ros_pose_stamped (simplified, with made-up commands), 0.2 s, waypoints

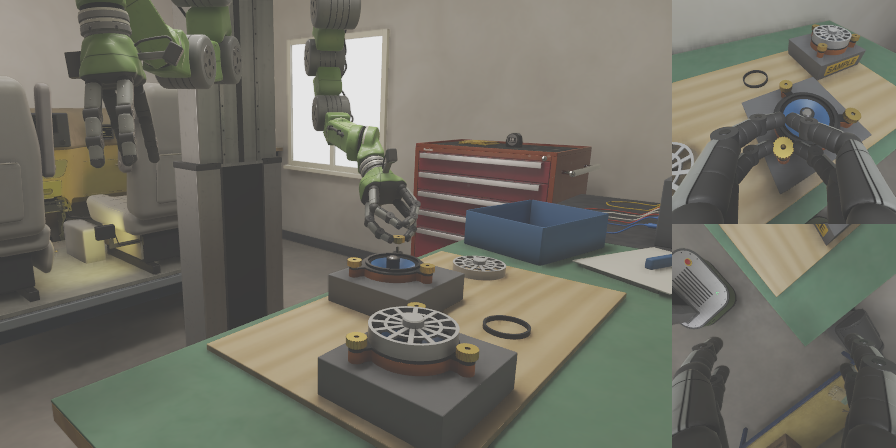R 357 -503 284, 15 2 -99, 78 -61 11, 126, tips 18 -74 147, 18 74 147, -18 74 147, -18 -74 147. L 480 -51 123, 71 -41 -57, -50 -87 0, 0, tips 18 9 143, 18 -6 143, -18 -18 146, -18 17 146. Base. Camera 1002 -805 351, -65 72 -23, 74 67 1
right_pose: {position: {x: 0.3569, y: -0.5027, z: 0.2839}, orientation: {x: 0.895, y: 0.440, z: 0.073, w: 0.024}}
right_gripper: {position: 0.1261}
right_thumb: {thumb_x: 0.0184, thumb_y: -0.0739, thumb_z: 0.1467}
right_index: {index_x: 0.0184, index_y: 0.0737, index_z: 0.1467}
right_middle: {middle_x: -0.0184, middle_y: 0.0737, middle_z: 0.1467}
right_ring: {ring_x: -0.0184, ring_y: -0.0737, ring_z: 0.1467}
left_pose: {position: {x: 0.4795, y: -0.0507, z: 0.1229}, orientation: {x: 0.857, y: -0.230, z: 0.446, w: 0.118}}
left_gripper: {position: 0.0000}
left_thumb: {thumb_x: 0.0181, thumb_y: 0.0086, thumb_z: 0.1434}
left_index: {index_x: 0.0184, index_y: -0.0059, index_z: 0.1426}
left_middle: {middle_x: -0.0184, middle_y: -0.0177, middle_z: 0.1461}
left_ring: {ring_x: -0.0184, ring_y: 0.0169, ring_z: 0.1462}
base: {forward: 0.0000, left: 0.0000, turn_left: 0.000}

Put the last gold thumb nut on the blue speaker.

right_pose: {position: {x: 0.3568, y: -0.5026, z: 0.2841}, orientation: {x: 0.895, y: 0.440, z: 0.073, w: 0.023}}
right_ring: {ring_x: -0.0184, ring_y: -0.0736, ring_z: 0.1467}
left_pose: {position: {x: 0.4787, y: -0.0519, z: 0.1227}, orientation: {x: 0.857, y: -0.231, z: 0.445, w: 0.120}}
left_thumb: {thumb_x: 0.0181, thumb_y: 0.0078, thumb_z: 0.1431}
left_index: {index_x: 0.0184, index_y: -0.0044, index_z: 0.1417}
left_middle: {middle_x: -0.0184, middle_y: -0.0050, middle_z: 0.1414}
left_ring: {ring_x: -0.0184, ring_y: 0.0043, ring_z: 0.1415}
base: {forward: 0.0001, left: -0.0001, turn_left: 0.000}
